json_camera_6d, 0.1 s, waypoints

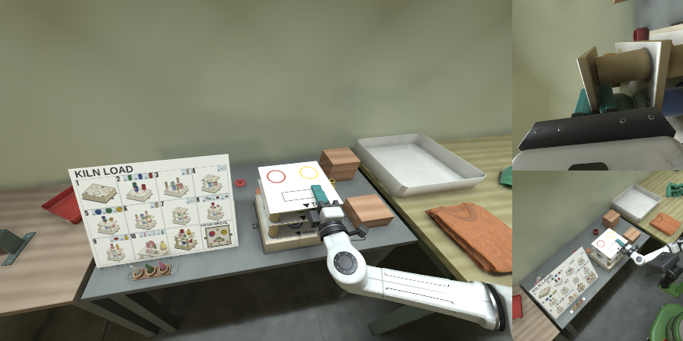R 181 63 577, -8 -67 74, 0 74 67, 13. Base. Camera 1398, 0 -75 -67
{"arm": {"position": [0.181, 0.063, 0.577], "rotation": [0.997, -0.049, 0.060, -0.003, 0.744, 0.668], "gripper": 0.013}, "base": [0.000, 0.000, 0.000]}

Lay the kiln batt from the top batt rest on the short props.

{"arm": {"position": [0.181, 0.065, 0.580], "rotation": [0.997, -0.044, 0.063, -0.010, 0.737, 0.676], "gripper": 0.030}, "base": [0.000, 0.000, -0.001]}
